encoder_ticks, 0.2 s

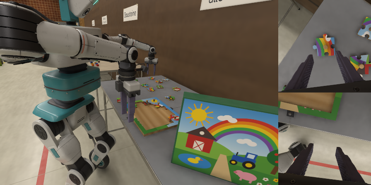R joints 104 29 -106 108 -82 77 25, 412 -90 128, 0 0 -100, 79 -62 0, 58. L joints 68 97 -88 57 94 -68 -127, 235 813 68, -1 20 -98, 100 3 0, 58. Torso joints 323. Base. Camera 639 -542 458, -33 85 -40, 92 38 4
3226,2372,844,3276,1120,2928,2332,58,2821,3152,1046,2695,3113,1279,602,58,323,0,0,2048

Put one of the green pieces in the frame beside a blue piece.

3226,2372,844,3276,1121,2929,2332,58,2820,3147,1042,2684,3121,1285,584,58,323,0,0,2048
